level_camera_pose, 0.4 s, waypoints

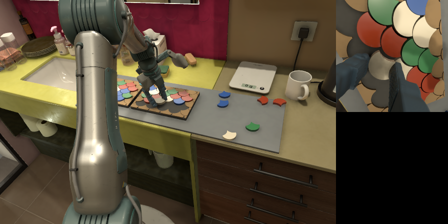R -97 631 797, 16 98 11, 82 -20 54, 37. Base. Camera 1500, -8 67 74, 99 12 0
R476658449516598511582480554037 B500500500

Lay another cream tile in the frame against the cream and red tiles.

R476659450517598510583480552031
